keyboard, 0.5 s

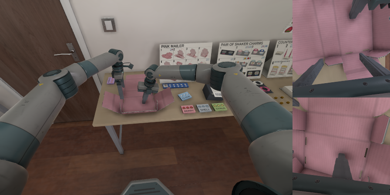R -18 644 536, -21 98 -2, 97 21 9, 0. L -172 597 594, 2 99 -14, 10 -14 -99, 124. Base. Head -5 48. Camera 659, 0 74 67, 100 0 0

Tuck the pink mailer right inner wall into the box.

L> d2 r21 s24
